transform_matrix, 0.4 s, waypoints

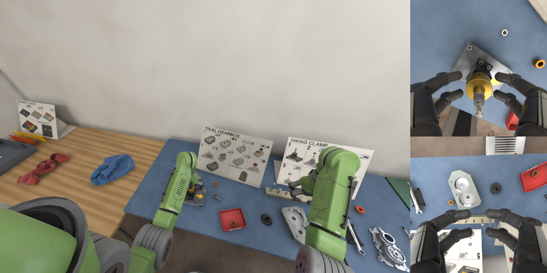R 486 -307 230, 0 0 -100, 0 100 0, 22, tips 18 -19 131, 18 19 130, -18 19 130, -18 -19 131. L 484 196 77, 0 0 -100, 51 -86 0, 53, tips 18 34 134, 18 -35 135, -18 -35 135, -18 35 135. Base. Camera 114 20 839, 72 18 -67, 24 -97 0
right matrix: -1.000 0.000 -0.002 0.486 0.000 1.000 0.000 -0.307 0.002 0.000 -1.000 0.230; gripper: 0.022; thumb: 0.018 -0.019 0.131; index: 0.018 0.019 0.130; middle: -0.018 0.019 0.130; ring: -0.018 -0.019 0.131
left matrix: 0.859 0.513 0.002 0.484 0.513 -0.859 0.000 0.196 0.001 0.001 -1.000 0.077; gripper: 0.053; thumb: 0.018 0.034 0.134; index: 0.018 -0.035 0.135; middle: -0.018 -0.035 0.135; ring: -0.018 0.035 0.135
base: 0.000 0.000 0.000

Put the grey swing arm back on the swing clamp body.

right matrix: -1.000 0.000 -0.001 0.485 0.000 1.000 0.000 -0.307 0.001 0.000 -1.000 0.230; thumb: 0.018 -0.020 0.131; ring: -0.018 -0.019 0.130
left matrix: 0.856 0.516 0.011 0.484 0.516 -0.856 0.004 0.192 0.011 0.002 -1.000 0.123; gripper: 0.046; thumb: 0.018 0.033 0.134; index: 0.018 -0.034 0.135; middle: -0.018 -0.034 0.135; ring: -0.018 0.034 0.135
